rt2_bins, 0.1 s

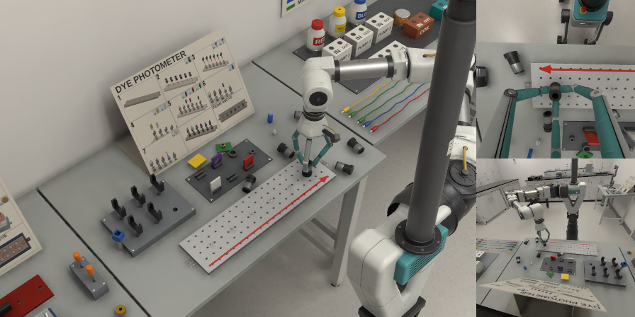R 486 -218 55, -1 0 -100, 46 89 0, 20, tips 0 -17 200, 15 7 199, -14 9 199. Base. Camera -278 704 1406, 51 -43 -75, -65 -76 0

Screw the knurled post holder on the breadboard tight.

0 128 128 128 129 129 135 222 128 127 128 128 128 128 127 128 128 128 128 128
